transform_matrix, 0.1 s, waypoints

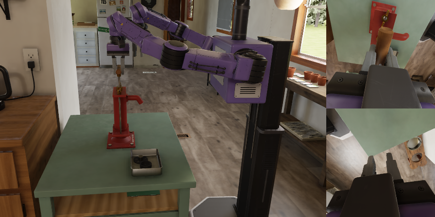R 500 -220 381, 0 0 -100, 98 -20 0, 26. L 580 10 340, 1 -1 -100, -100 -8 -1, 23. Base. Camera 453 1287 616, -5 -94 -33, -100 5 2
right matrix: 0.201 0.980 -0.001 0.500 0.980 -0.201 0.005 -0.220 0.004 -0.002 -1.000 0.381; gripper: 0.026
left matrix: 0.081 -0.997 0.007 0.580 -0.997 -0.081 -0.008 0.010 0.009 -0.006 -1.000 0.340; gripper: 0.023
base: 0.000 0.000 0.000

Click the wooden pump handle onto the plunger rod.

right matrix: 0.201 0.980 0.001 0.498 0.980 -0.201 0.004 -0.219 0.004 0.000 -1.000 0.380
left matrix: 0.083 -0.997 0.005 0.579 -0.997 -0.083 0.002 0.010 -0.002 -0.005 -1.000 0.351; gripper: 0.013
